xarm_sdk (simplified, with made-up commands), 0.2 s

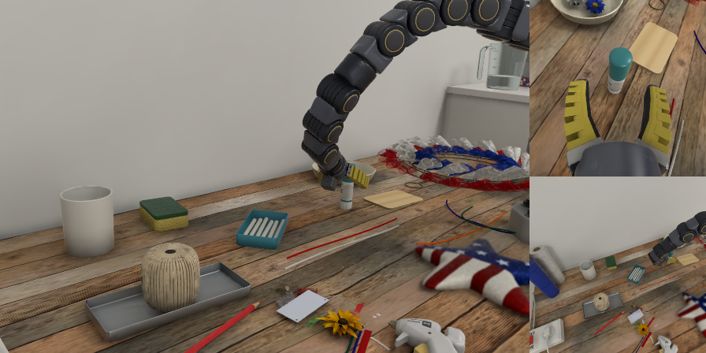R 397 -70 73, -34 -78 -53, -92 39 1, 59. Camera 504 891 356, 5 -96 -29, -100 -6 4
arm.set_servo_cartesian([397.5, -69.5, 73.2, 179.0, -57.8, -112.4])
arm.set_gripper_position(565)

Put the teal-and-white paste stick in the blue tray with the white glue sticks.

arm.set_servo_cartesian([390.2, -87.3, 61.2, 179.0, -57.8, -112.4])
arm.set_gripper_position(551)
